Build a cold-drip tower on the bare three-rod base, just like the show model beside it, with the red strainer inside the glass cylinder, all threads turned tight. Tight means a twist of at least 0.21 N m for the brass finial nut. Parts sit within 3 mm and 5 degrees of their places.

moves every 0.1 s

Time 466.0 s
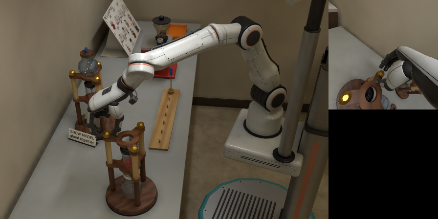C536 R448730534500600498400500502040t521536677i533597679m509597678r486557594l470556584e571660589

R501499502500483500500
R501499502499482500500
R501499501499482500500
R501499501499481500500
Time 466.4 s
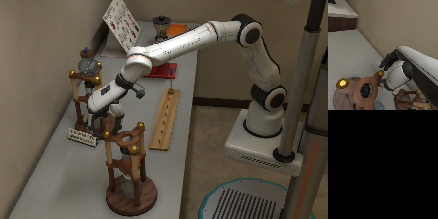C536 R448731535500600499403500475040t521536677i533597678m509597678r486557594l470556584e572660592

R501498501499481501500
R501499501499481501500
R501499501499481500500
R501499501499481500500
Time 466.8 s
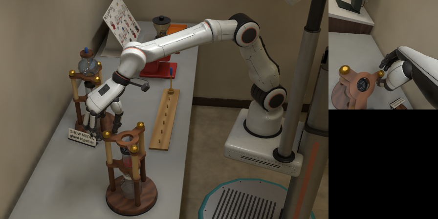C536 R448731534500600499415500448040t521536677i533597678m509597678r486557594l470556584e570660594

R501499501499481500500
R501499501499481500500
R501499501499481500500
R501499501499481499500
